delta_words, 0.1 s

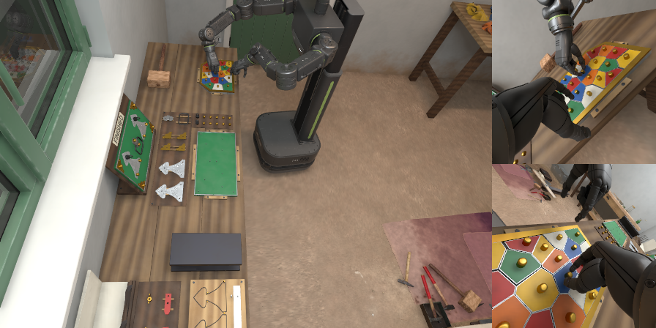R -37 1219 1487, 1 100 0, 44 -1 -90, 6, tips 13 27 105, 13 53 105, 5 38 54, -9 35 48, -18 35 44. L 91 1175 1425, 1 100 0, 100 -1 -9, 41, tips 12 -3 104, 12 -76 105, 6 -36 62, -9 -34 56, -18 -33 50. Base. Camera 1251, 9 81 57, 99 -11 0

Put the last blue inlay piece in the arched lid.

R right 5 up 28 away 3 open 19t500484500i499515500m500498504r500499503l500500503 L right 0 open 1t500500500i500500500m500500500r500500499l500500500
